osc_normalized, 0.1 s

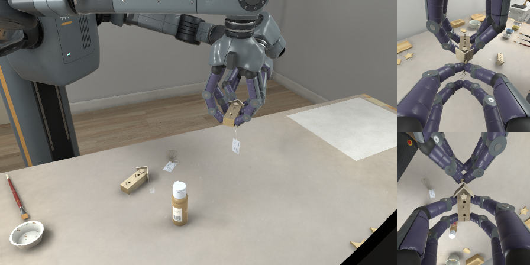R 721 -217 190, 0 0 -100, 100 1 0, 19, tips 22 -18 175, 22 20 175, -22 20 175, -22 -19 175. L 721 -135 162, 1 -82 -57, -100 -1 1, 0, tips 22 8 176, 22 -6 176, -22 -8 177, -22 6 177. Camera 863 -843 525, -29 80 -52, 94 35 2

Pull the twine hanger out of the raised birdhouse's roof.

[0.000, 0.000, 0.000, 0.000, 0.000, 0.000, 0.94, 0.000, 0.000, 0.000, 0.000, 0.000, 0.000, 0.000, 0.000, 0.000, 0.000, 0.000, 0.000, -0.001, 0.027, -0.001, 0.000, 0.000, 0.000, 1.00, 0.000, 0.000, 0.000, 0.000, 0.000, 0.000, 0.000, 0.007, -0.003, 0.000, -0.008, -0.004]
